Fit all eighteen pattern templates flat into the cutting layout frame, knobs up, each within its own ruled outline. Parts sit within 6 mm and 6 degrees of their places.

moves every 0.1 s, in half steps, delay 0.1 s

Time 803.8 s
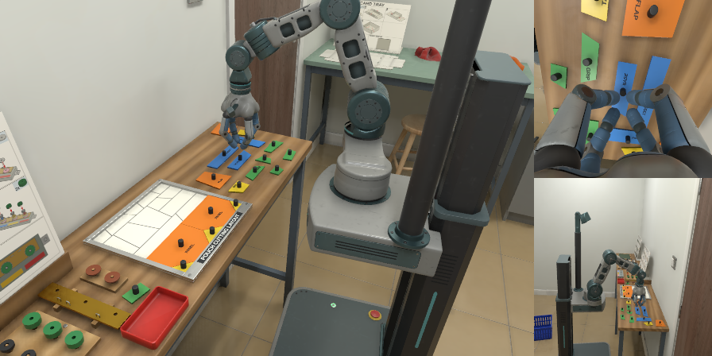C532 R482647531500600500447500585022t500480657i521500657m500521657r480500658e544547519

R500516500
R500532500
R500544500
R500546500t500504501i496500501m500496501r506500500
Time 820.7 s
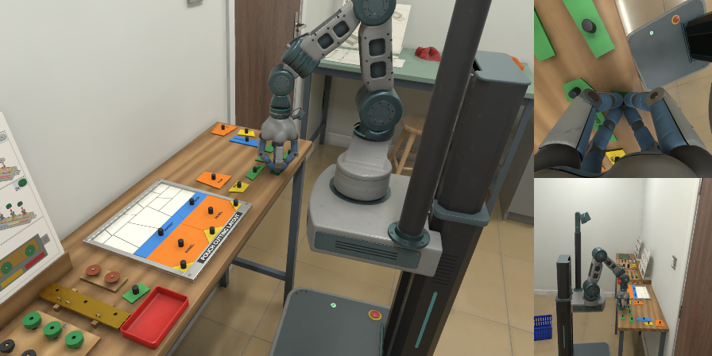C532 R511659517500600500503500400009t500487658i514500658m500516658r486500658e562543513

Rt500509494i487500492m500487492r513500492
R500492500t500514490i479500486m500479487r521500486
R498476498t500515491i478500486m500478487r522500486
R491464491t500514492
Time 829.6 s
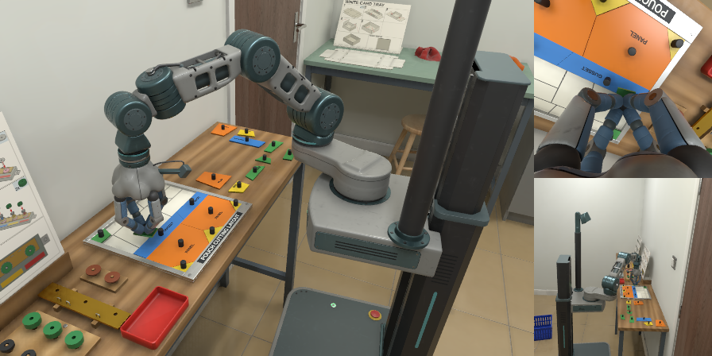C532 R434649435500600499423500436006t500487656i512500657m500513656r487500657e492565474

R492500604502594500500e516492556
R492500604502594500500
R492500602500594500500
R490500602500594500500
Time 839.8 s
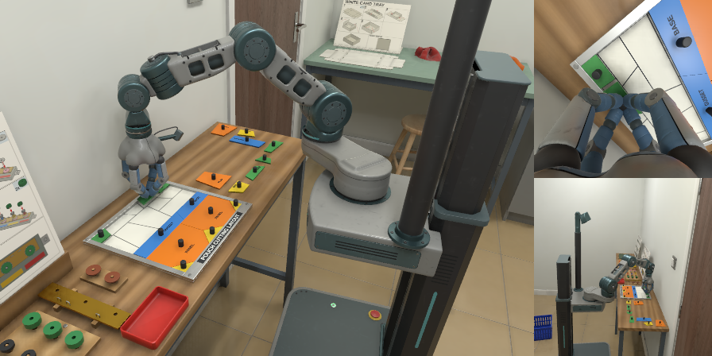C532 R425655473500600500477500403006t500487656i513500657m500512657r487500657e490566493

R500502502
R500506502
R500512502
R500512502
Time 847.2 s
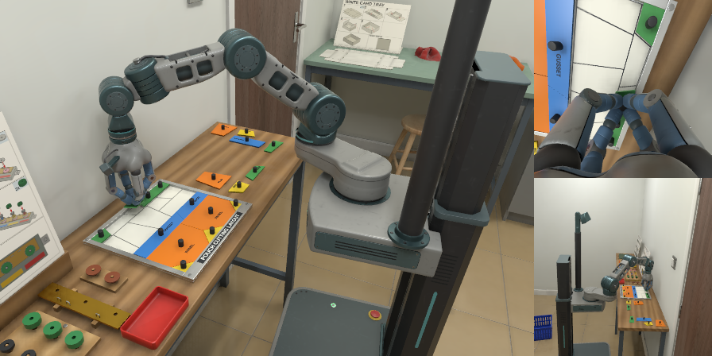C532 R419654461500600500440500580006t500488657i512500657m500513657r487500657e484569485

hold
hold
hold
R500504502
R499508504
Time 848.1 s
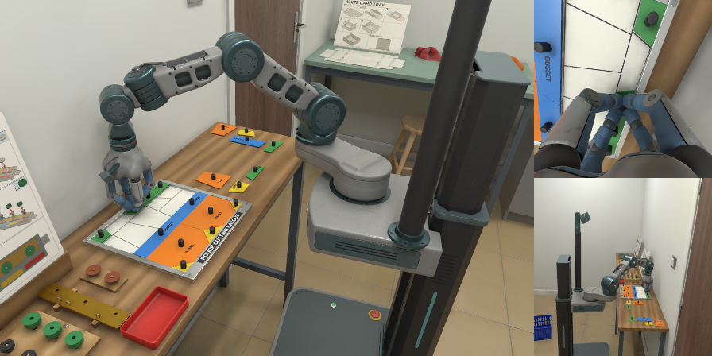C532 R419657461500600500440500580006t500488657i512500657m500513657r487500657e484571485

R498502512t500503498i494500497m500494497r506500497
Rt500499500i501500500m500501500r499500500
R500502502t500497500i503500500m500504500r497500500
R500498500t500496500i505500500m500506500r495500500
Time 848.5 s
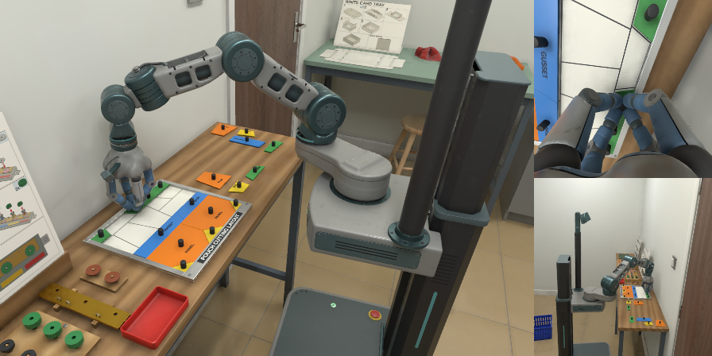C532 R419657462500600500440500580010t500485657i514500658m500514657r485500658e484570485

Rt500494499i508500499m500508500r494500499
R498498500t500495500i508500499m500506500
Ri505500500m500503501r498500500
R500500500i501500500
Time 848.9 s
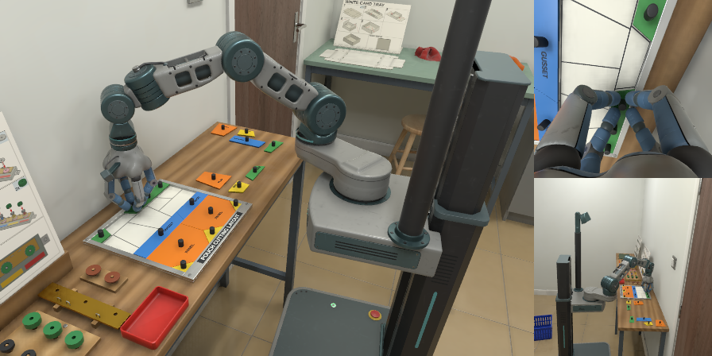C532 R418657463500600500440500580023t500480657i522500657m500521658r479500657e484570485

Rm500499500
R502492500m500499500
R502478502
R511466507
R526460517500504500500
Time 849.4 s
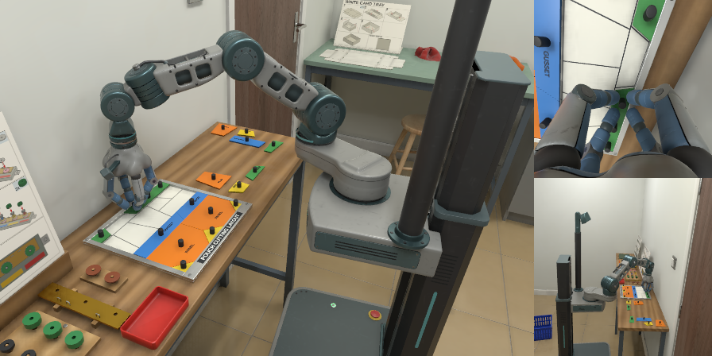C532 R419653463500600500440500580022t500480657i521500657m500521658r480500658e485568486

R551464537500510500500
R580474558500518500500e575460548
R602486571500522498500
R615492577500524498500
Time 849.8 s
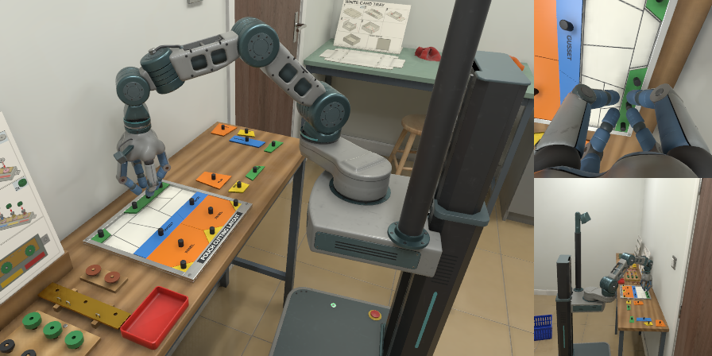C532 R432648472499600501447499585022t500480657i521500657m500520658r480500658e500560495

R620498581500524498500
R620500583500526498500
R620500583500526498500
R620500581500524498500
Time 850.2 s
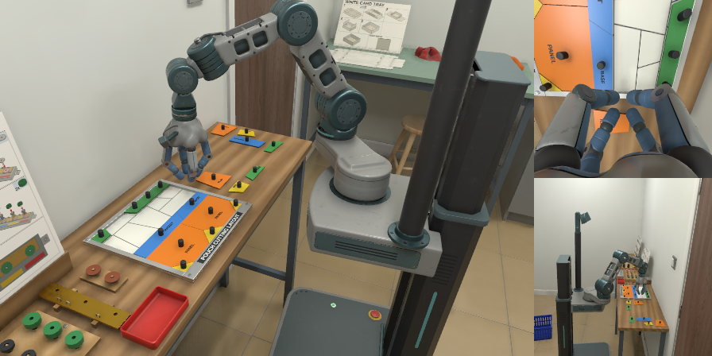C532 R456647488499600500463499593022t500480657i521500657m500520658r480500658e523550506

R620500581500524498500
R618500581500524498500
R609500576500522498500
R593498564500520498500
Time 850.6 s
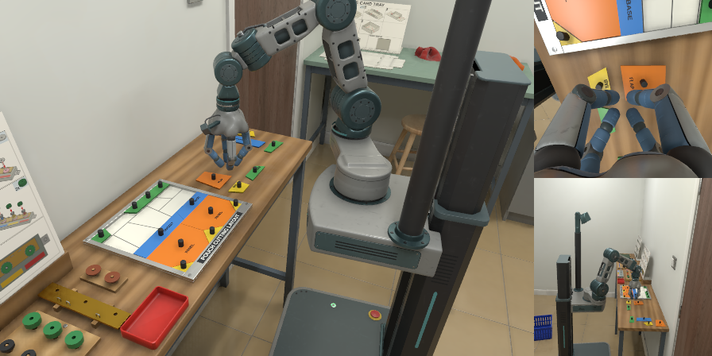C532 R482648505499600500480500598022t500480657i521500657m500520658r480500658e546544512

R567500545500514498500
R538500525500508498500
R516500512
hold
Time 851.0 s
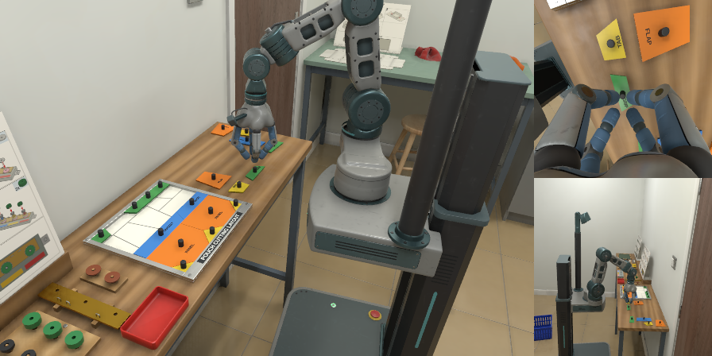C532 R494647513499600499489500599022t500480657i521500657m500520658r480500658e555543514

hold
hold
R500516500
R500534502
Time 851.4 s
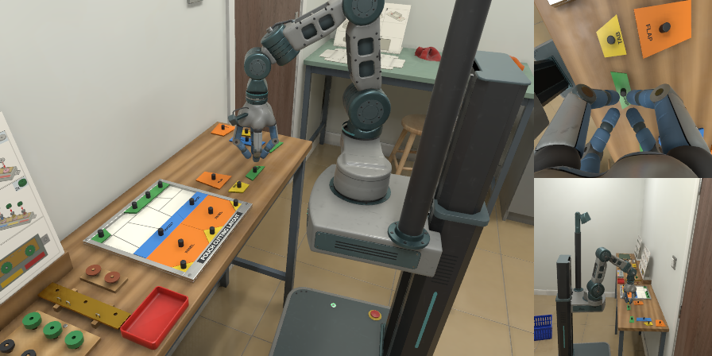C532 R494648513500600500489500599022t500480657i521500657m500520658r480500658e554543514

R500546502
R498546500t500504500i496500500m500495500r505500500
R500534500
R500522500t500504500i496500500m500495500r505500500e492510497
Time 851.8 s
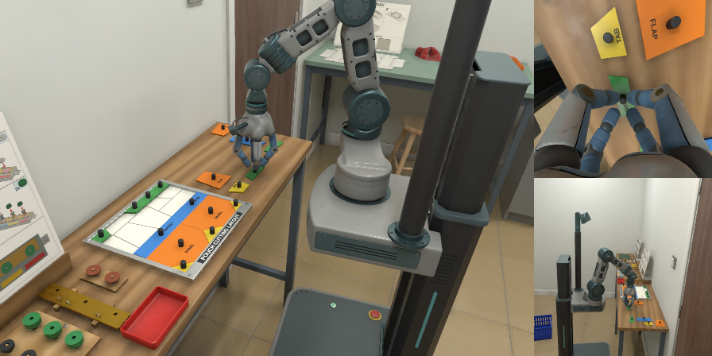C532 R494657513500600500489500599019t500481657i519500657m500519658r481500658e548545514

R500510500t500504500i496500500m500494500r505500500
Rt500504500i496500500m500495500r505500500
Rt500504500i496500500m500494500r505500500
Rt500501500i499500500m500498499r502500499
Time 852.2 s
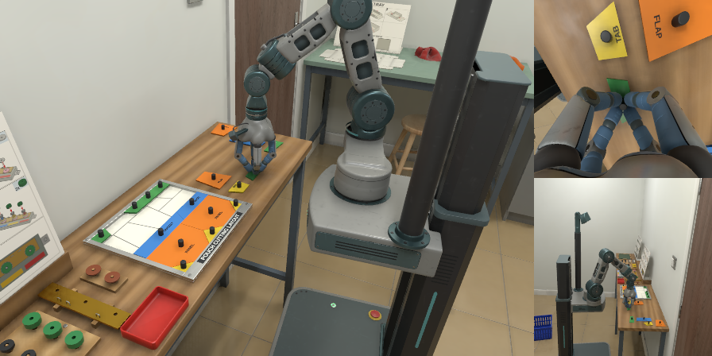C532 R494659514500600500489500599010t500485658i515500657m500514658r486500658e548546513

Rt500505496i491500495m500490494r510500494
R500492498t500511493i483500490m500482488r518500489
R498476498t500515491i478500486m500476485r522500486
R491464493i479500487m500478486
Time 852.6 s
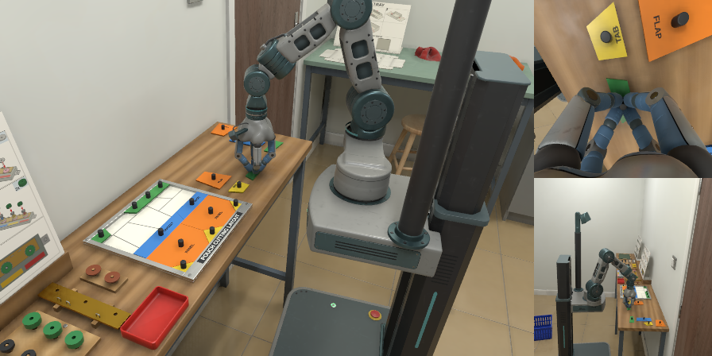C532 R494656513500600500489500599007t500486656i514500657m500512657r488500657e550545513

R478460483t500513493i480500488
R455464464
R432474443
R413486427
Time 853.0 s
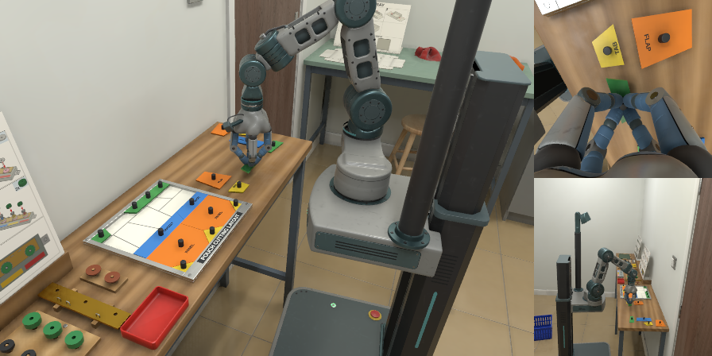C532 R485649506500600500489500599006t500487656i514500657m500512657r488500657e546545512

R402494418
R400500417
R400500415
R400500417
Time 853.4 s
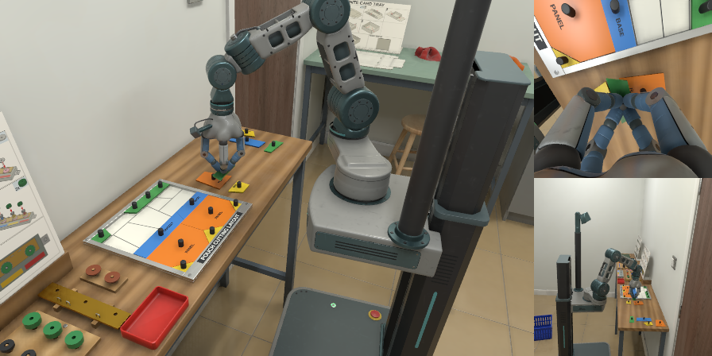C532 R465648489501600500489500599006t500487656i514500657m500512657r488500657e526549506

R398500417500498502500e411536454
R398502417e411540452
R400500415e410542448
R400500415
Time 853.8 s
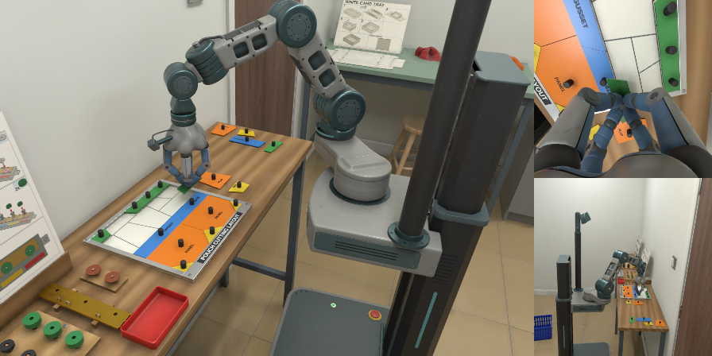C532 R443648472501600500488500599006t500487656i514500657m500512657r488500657e506557496

R400500415
R402502418500498502500
R407502422
R423508436
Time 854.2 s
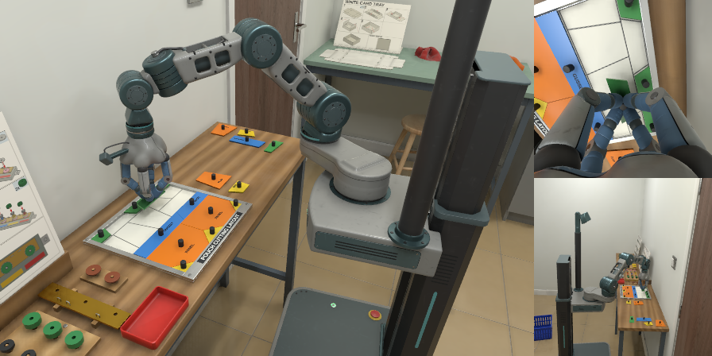C532 R425649457501600500487500599006t500487656i514500657m500512657r488500657e487567483

R443518453
R466526474
R485528490
R496522499
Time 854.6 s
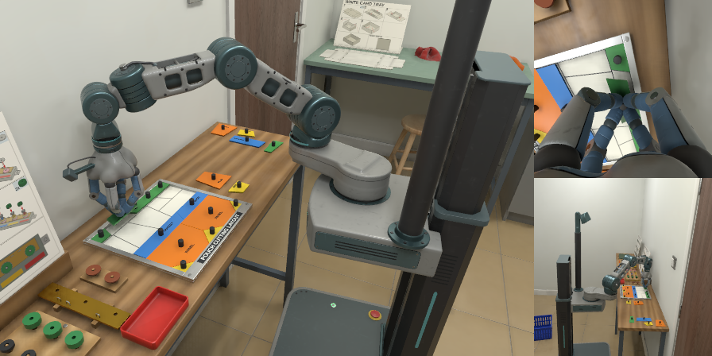C532 R414654448501600500487500599006t500487656i514500657m500512657r488500657e479573476

R500510502
hold
hold
R500504500
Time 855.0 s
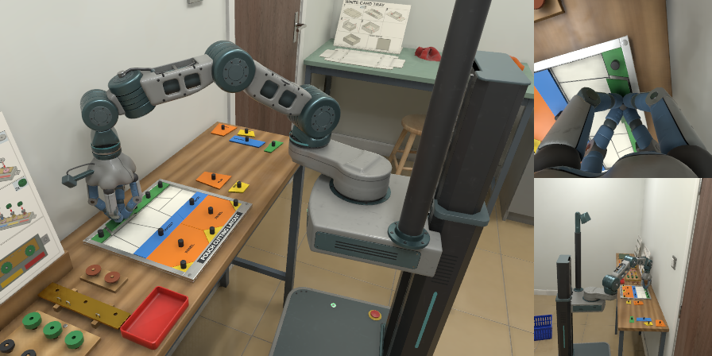C532 R414655448500600500487500599006t500487656i514500657m500512657r488500657e479573476

R500508500500502500500
R500510500
R500512500
R496508503
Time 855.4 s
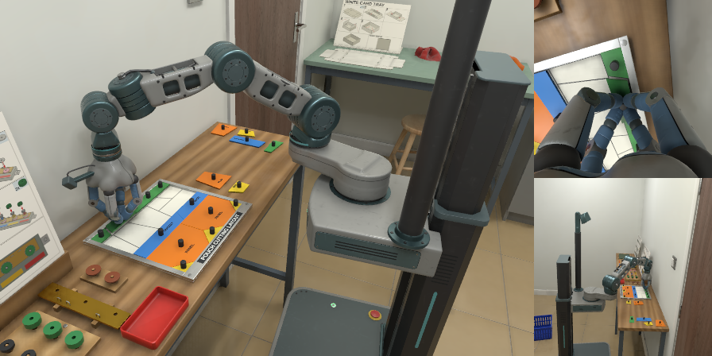C532 R414656448500600500488500599006t500487656i514500657m500512657r488500657e478574476

R492504503t500509495i484500491m500483491r516500491
Rt500503498i495500497m500494497r506500497
R498502500t500499500i501500500m500501500r499500500
R500498500t500497500i503500500m500503500r497500500
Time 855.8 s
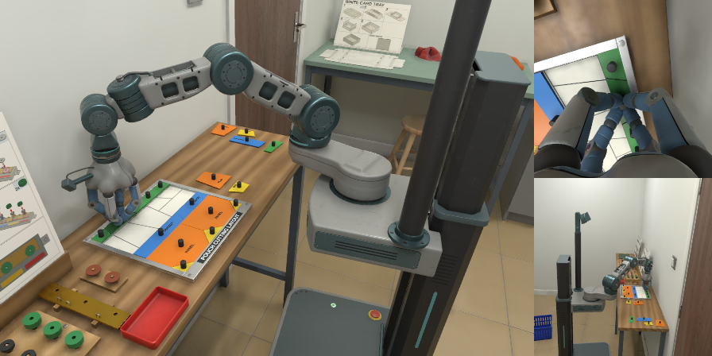C532 R413657448500600500488500599008t500486656i514500657m500512657r488500657e478575476

R500496500t500496500i505500500m500505500r496500500
hold
Ri502500500
Ri501500500m500504500r496500500
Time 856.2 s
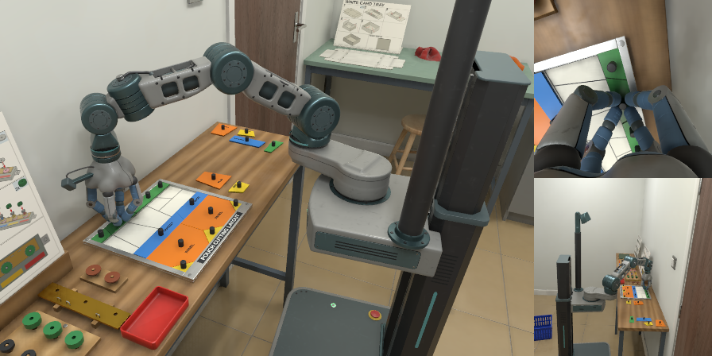C532 R413657448500600500488500599017t500482656i519500657m500517657r484500657e478574476

Rt500499501i501500501
Rt500498501
R500492500r498500500e504502503
R500478502i501500500e505502505
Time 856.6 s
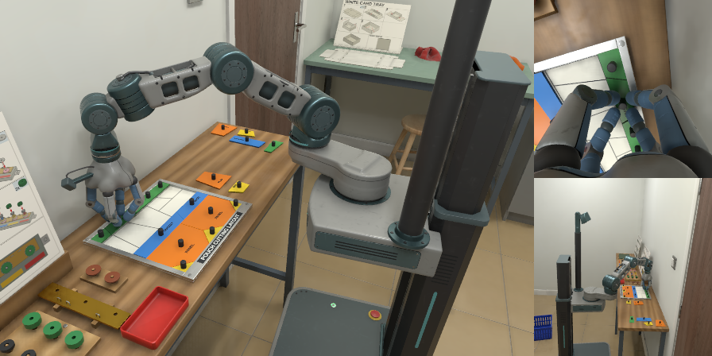C532 R413656448500600500488500599021t500480657i520500658m500520657r480500657e478575476

R506466511500496500500e512486511
R514462526500488500500e519474520
R527466551500478500500e531470538
R543474579500466500500e546466556
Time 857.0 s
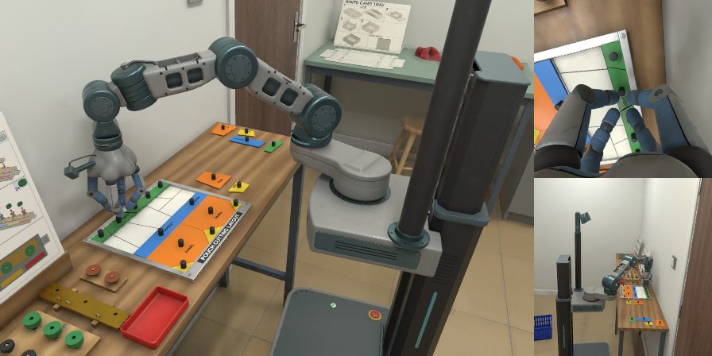C532 R416649454500600500480500598022t500480657i520500657m500520657r480500657e482570481

R554484600500458498500e558464569
R559494609500452498500e562466572
R562500613500450498500e562470570
R562500615500450500500
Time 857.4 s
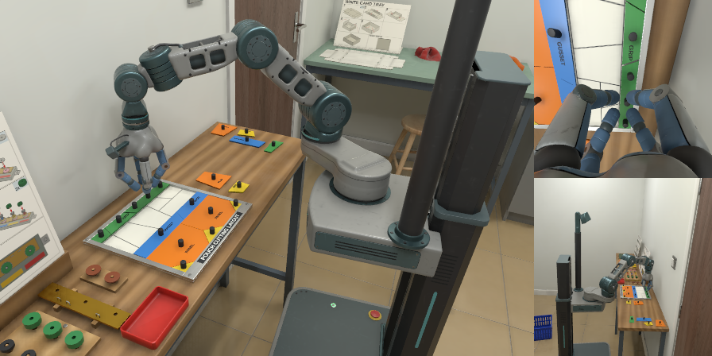C532 R430648479500600500445500584022t500480657i520500657m500520657r480500657e495563495

R562500615500450500500
R562500615500448498500
R562500615502448498500
R560500615502450498500
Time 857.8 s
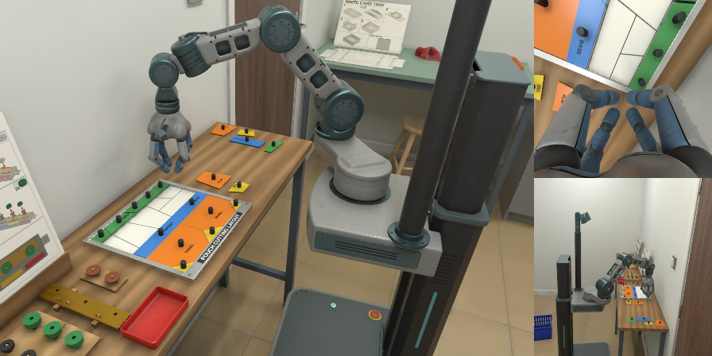C532 R441648500499600500421500562022t500480657i520500657m500520657r480500657e509557508

R562498615500450500500
R562500615500450500500e557492549
R562500615500448498500
R562500613502448498500
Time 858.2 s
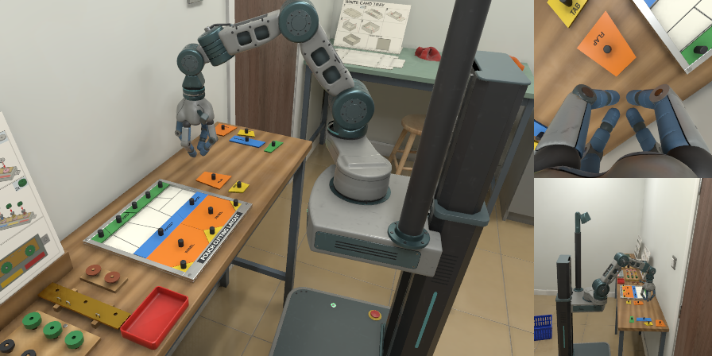C532 R456648527500600499403500525022t500480657i520500657m500520657r480500657e521555518

R560500615502450500500
R560498615500450500500
R562500615500448500500
R562500615502448500500
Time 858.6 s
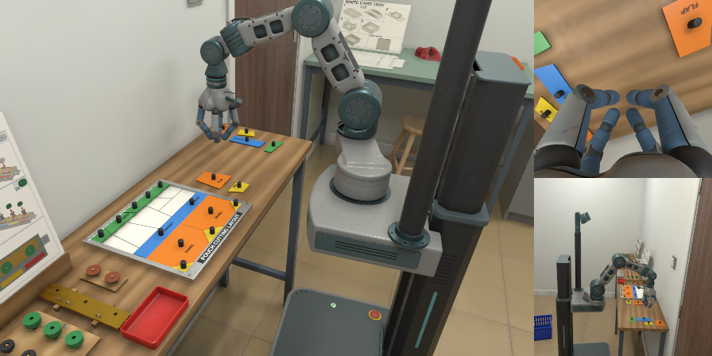C532 R468647548499600499400499493022t500480657i520500657m500520657r480500657e531553526

R562500613502450500500e536510540
R560500613502450498500e528518543
R557500605502452500500
R548500588500460500500
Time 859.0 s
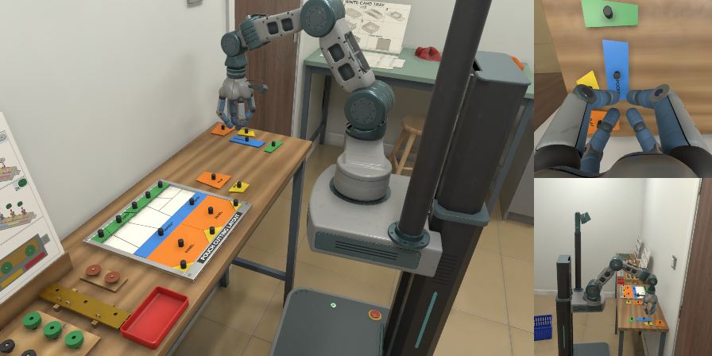C532 R480647571500600500409500458022t500480657i520500657m500520657r480500657e537556535

R535500564500472500500
R519500538502484500500
R508500515502492500500
R501498504
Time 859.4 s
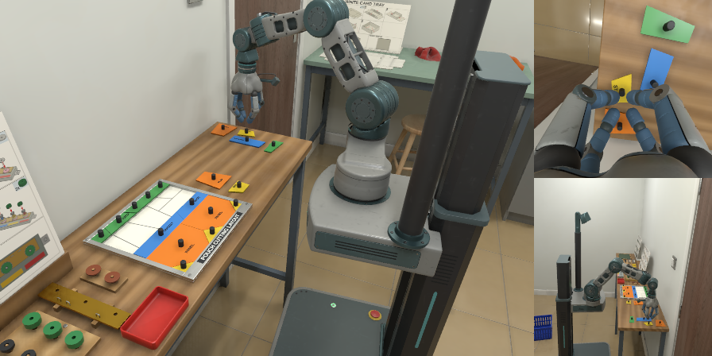C532 R486647580500600500416500445022t500480657i520500657m500520657r480500657e539557539

hold
hold
R500500498
hold
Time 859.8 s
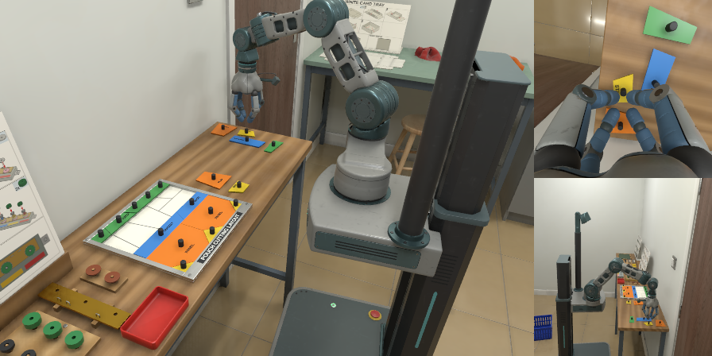C532 R486647580500600500416500445022t500480657i520500657m500520657r480500657e539557539

hold
R500516500
R500534498
R500546498
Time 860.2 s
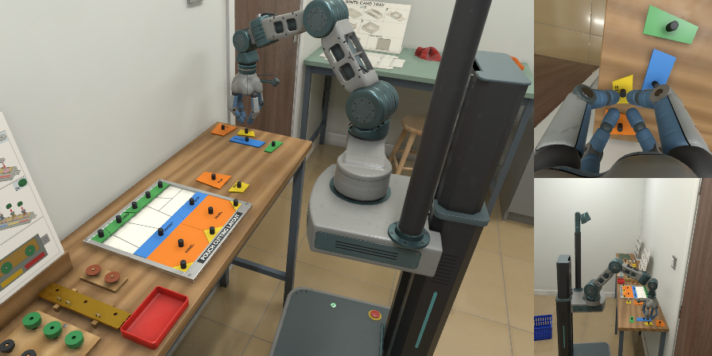C532 R486651580500600500416500445022t500480657i520500657m500520657r480500657e538558539

R502546500t500505500i495500500m500495500r505500500
R502536500
R500522500t500505500m500495500
R498510500t500505500i495500500m500495500r505500500
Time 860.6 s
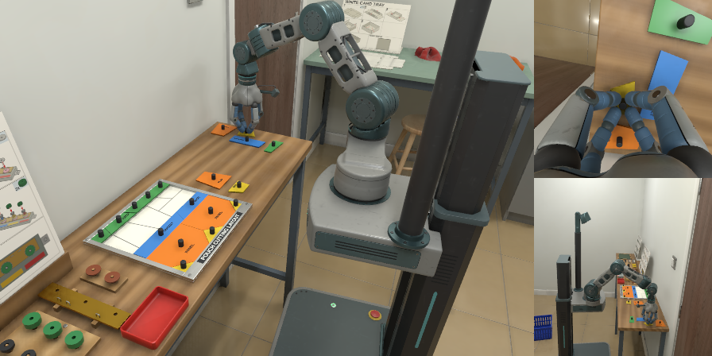C532 R486658580500600500416500445013t500484657i516500657m500516658r484500657e537560541

Rt500505500i495500500m500495500r505500500
Rt500503500i495500500m500495500r505500500
Rt500503498i496500498m500495497r504500498
Rt500509495i487500493m500487492r512500493
R500494498t500514492i480500487m500479487r520500487
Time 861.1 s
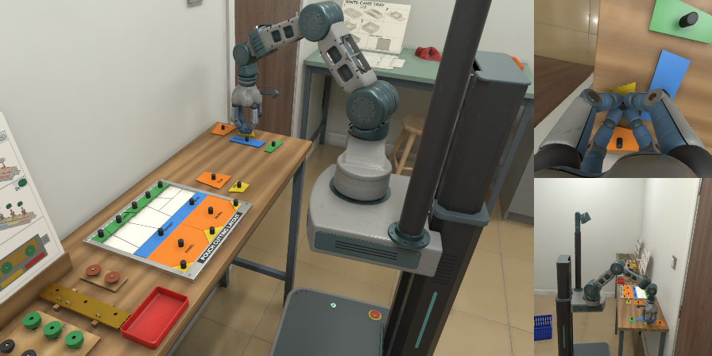C532 R486659580500600500416500445008t500487658i514500658m500514658r486500658e536560541

R500476498t500515491i478500486m500478486r522500486
R494462489500506500500r521500487
R486458474500514500500
R474466443500528500500t500513492
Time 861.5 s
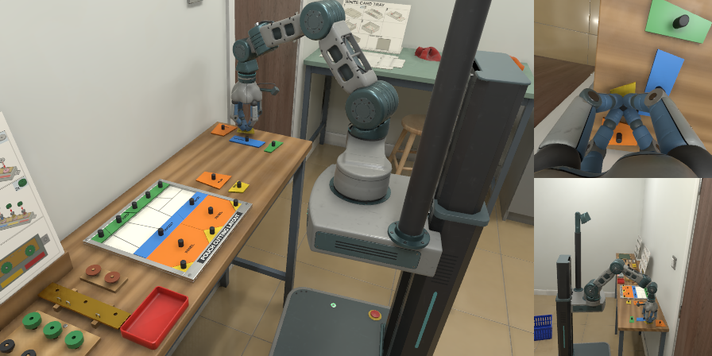C532 R485653579500600500415500448006t500488657i513500657m500513657r487500657e538557538

R458474415500544500500
R447484392500554500500e484490456
R442494381500560500500
R443498375498564500500
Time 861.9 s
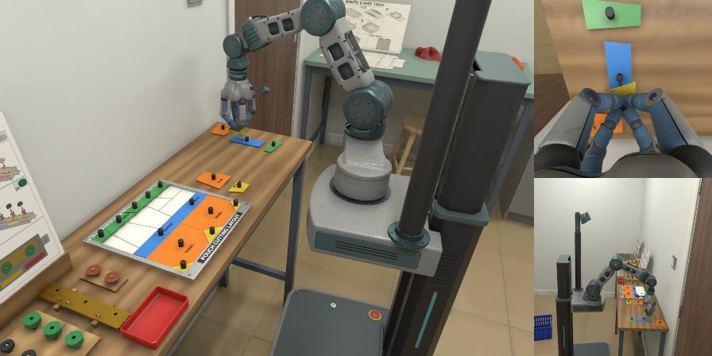C532 R476649560500600501403500478006t500488656i513500657m500513657r487500657e535554529

R440500373498566500500
R439500375498566500500
R439500375498566500500
R441500375498566500500
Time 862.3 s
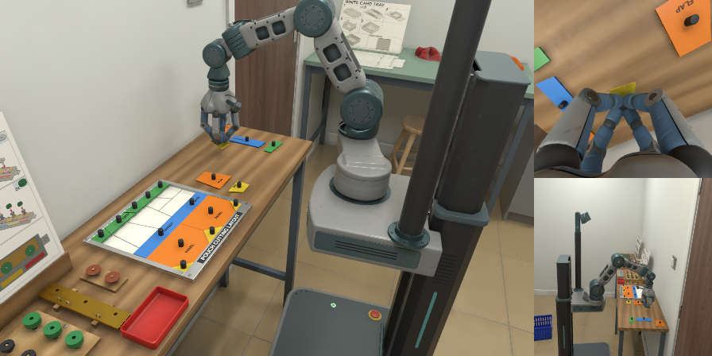C532 R461649530500600500405500530006t500488656i513500657m500513657r487500657e526553520

R441500375500564500500e453512454
R441498375500564500500
R441500375498566500500
R441502377498564500500
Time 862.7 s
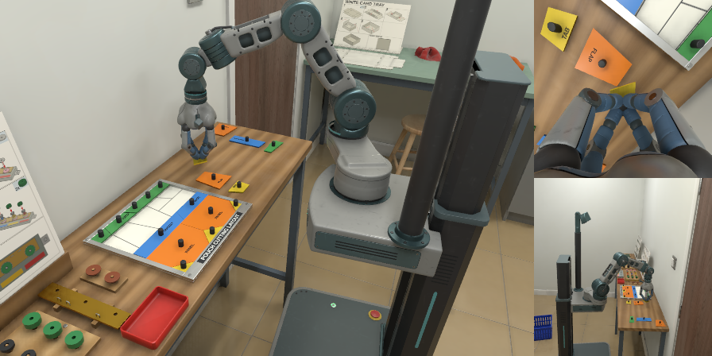C532 R450648507500600500424500566006t500488656i513500657m500513657r487500657e515556510

R444502384500560500500
R455508403500552500500
R466518430500538502500
R481526460498522502500
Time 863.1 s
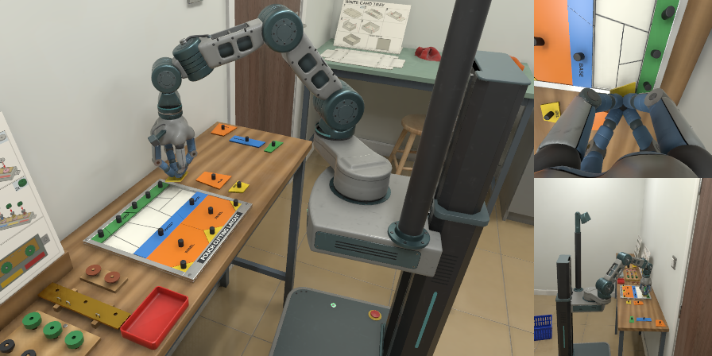C532 R439650485501600500456500590006t500488656i513500657m500513657r487500657e504559500

R492528483498510502500
R497522496
hold
hold
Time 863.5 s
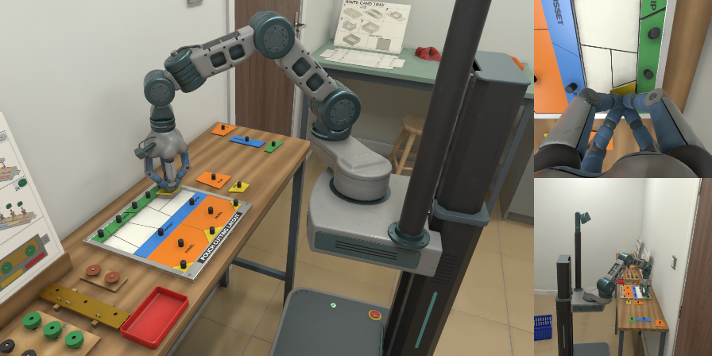C532 R437655481500600500463500593006t500488656i513500657m500513657r487500657e501561499

hold
hold
R500502502
R501506504
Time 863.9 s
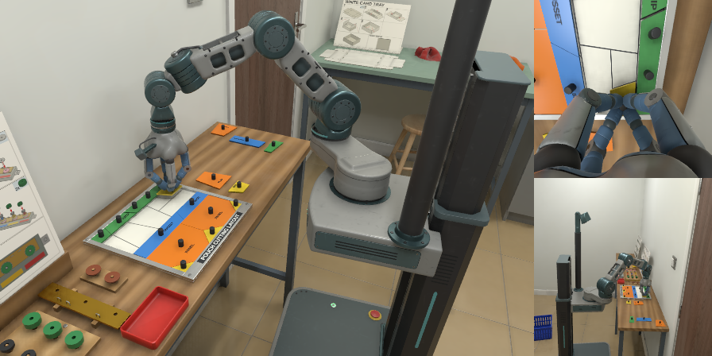C532 R438655482500600500463500593006t500488656i513500657m500513657r487500657e501561499

R499510504
R498512502
R497508504t500512494r521500487
R497504508t500509495i484500490m500484490r516500490
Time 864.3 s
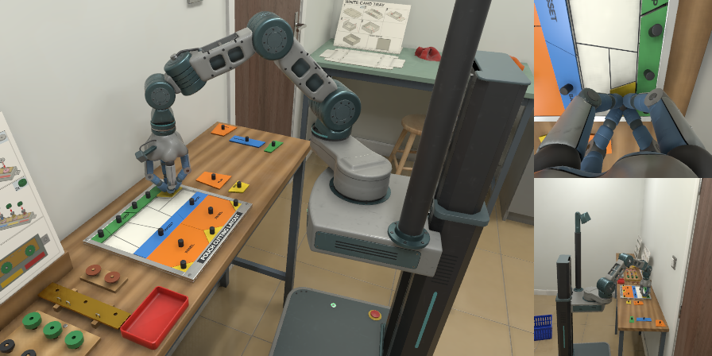C532 R437657482500600500462500593006t500488657i513500657m500513657r487500657e501562499

Rt500503498i494500497m500494497r506500497e501508504
Rt500499500i501500500m500501500r499500500
Rt500497500i503500500m500503500r497500500
R500496500t500495500i505500500m500505500r495500500
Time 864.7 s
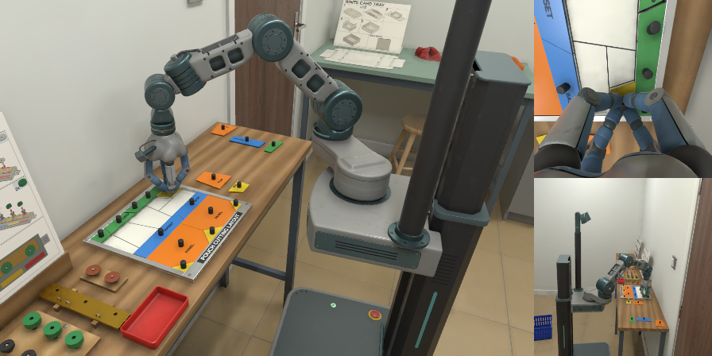C532 R437657483500600500462500593010t500485657i515500657m500515657r486500657e501562499

Rt500494500i506500500m500506500r493500500
Rr495500500
R500500500
Ri501500500
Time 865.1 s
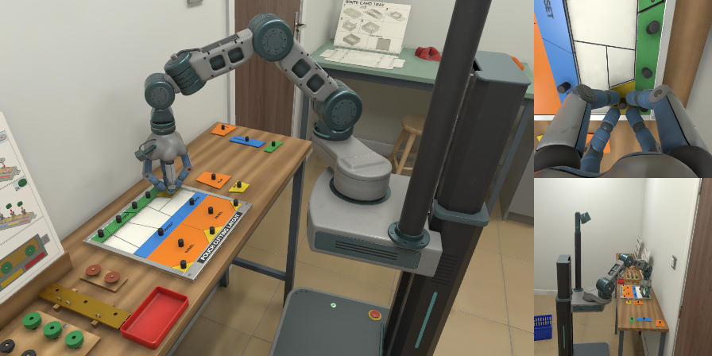C532 R437657483500600500463500593022t500479657i521500657m500520657r480500657e501562500

hold
R502492500
R502478500
R512466502
R531462506500498500500
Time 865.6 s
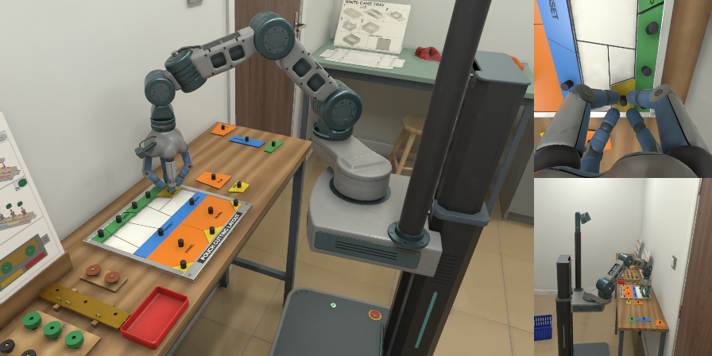C532 R438653483500600500462500593022t500479657i520500657m500521657r480500657e503560500

R564466513500496500500
R602474521500494500500
R627484527500494498500
R641494529500492498500
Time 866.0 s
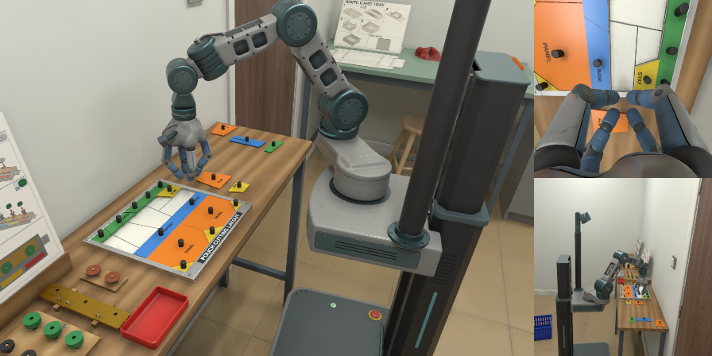C532 R460647488499600500459500591022t500479657i520500657m500521657r480500657e520552504

R635500526500492498500
R616500523500494498500
R583500517500496498500
R548502510
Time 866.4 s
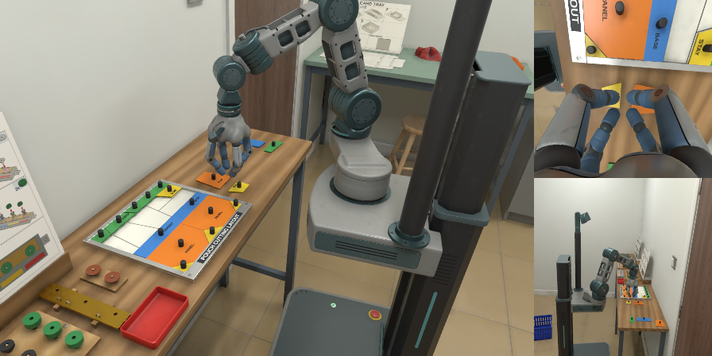C532 R481647492499600500455500589022t500479657i520500657m500521657r480500657e541545508

R523502505
hold
hold
hold
